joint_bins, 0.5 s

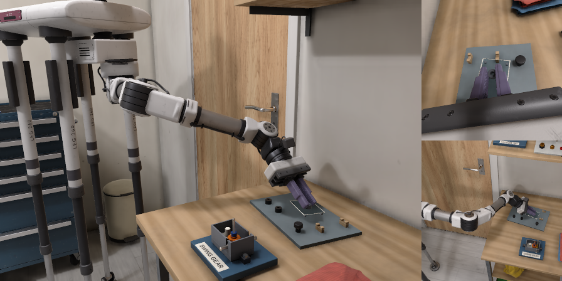R joints 43 93 -110 84 -142 62 94, 965 -113 60, 69 -38 -61, -48 -88 0, 14. Torso joints 628. Base. Camera 1163 -904 428, -50 83 -25, 86 51 -3

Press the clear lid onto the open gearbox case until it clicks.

181 148 129 161 136 87 99 19 128 128 128 128
